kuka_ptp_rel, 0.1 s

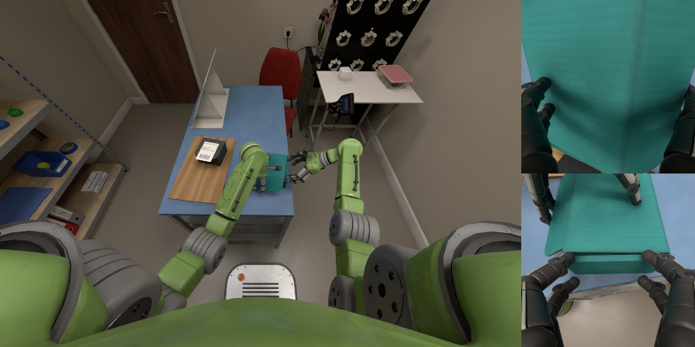R joints 16 -8 71 28 85 -116 35, 545 -142 911, 13 71 -70, 98 -17 1, 80, tips 18 -48 147, 18 49 147, -18 48 146, -18 -47 147. L joints -25 -10 54 65 32 -105 47, 542 -9 894, 35 -14 -93, -92 16 -37, 126, tips 18 87 138, 18 -76 144, -18 -78 143, -18 88 137. Torso joints 740. Base. Head 0 57. Camera 98 0 1573, 54 0 -84, 0 -100 0

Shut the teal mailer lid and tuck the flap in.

R: GRIP(78.0)
L: PTP_REL {A1 -0.04, A2 0.70, A3 0.00, A4 -0.54, A5 0.08, A6 -0.21, A7 0.13}
L: GRIP(125.6)
L: SET_thumb({thumb_x 0.0, thumb_y -2.1, thumb_z 1.0})
L: SET_index({index_x 0.0, index_y 2.8, index_z 1.0})
L: SET_middle({middle_x 0.0, middle_y 3.0, middle_z 1.7})
L: SET_ring({ring_x 0.0, ring_y -1.7, ring_z 0.9})
